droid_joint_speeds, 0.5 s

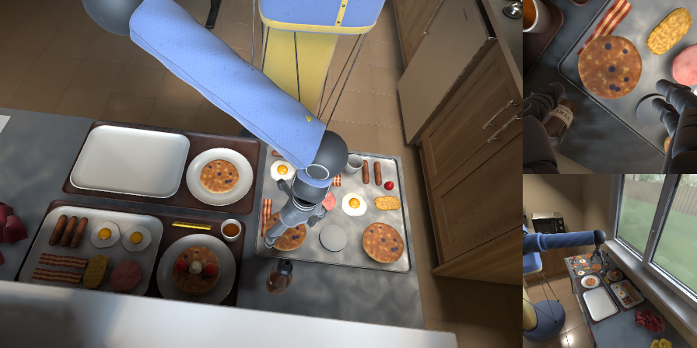R joints 97 24 -115 94 -67 5 35, 784 -84 93, -2 1 -100, -57 82 2, 132, tips 0 -78 177, 15 76 178, -15 76 178. Torso joints 750. Base. Camera 1116 -227 938, -51 6 -86, -1 100 7

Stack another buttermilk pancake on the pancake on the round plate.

[-0.06, 0.03, -0.02, 0.03, 0.04, -0.07, 0.00, 0.13, 0.000, 0.000, 0.000, 0.000, 0.000, 0.000, 0.000, 0.000, 0.000, 0.000, 0.000, 0.000, 0.000]
